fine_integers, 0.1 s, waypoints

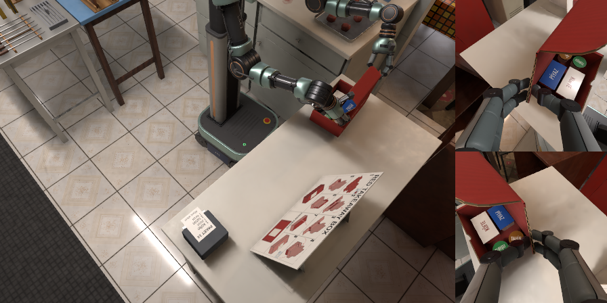R 602 -153 1001, 38 52 -77, 82 -57 2, 0, tips 0 -8 144, 12 6 146, -12 8 146. L 603 122 1003, 36 -53 -77, -85 -53 -3, 0, tips 0 7 145, 12 -7 146, -12 -9 147. Base. Camera 724 -1009 2024, -31 38 -87, 77 64 1
60236,-15291,100080,-23903,-12597,-8785,0,0,-787,14418,1151,624,14561,-1151,841,14605,60307,12228,100278,23503,-13180,8696,0,0,699,14463,1152,-683,14628,-1151,-914,14690,0,0,0

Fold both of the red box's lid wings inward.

59890,-14661,100086,-24294,-11242,-9038,1,0,262,13909,1151,-17,14263,-1151,-181,14222,59932,11573,100297,24050,-11844,8865,0,0,-453,13901,1152,204,14243,-1152,328,14185,-10,77,-2
